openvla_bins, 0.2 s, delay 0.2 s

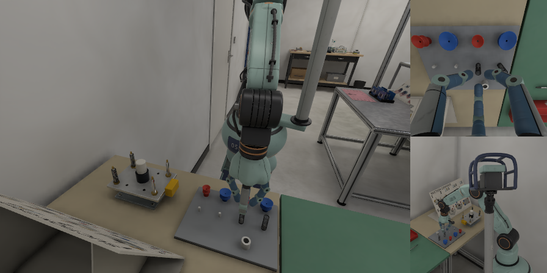R 100 167 500, -2 88 47, 66 36 -65, 25, tips 0 -20 146, 18 10 147, -17 10 147. Base. Camera 469, 2 -88 -48

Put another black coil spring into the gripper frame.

127 136 132 128 128 128 44 128 128 128 128 128 128 128 128 128 128 128 128
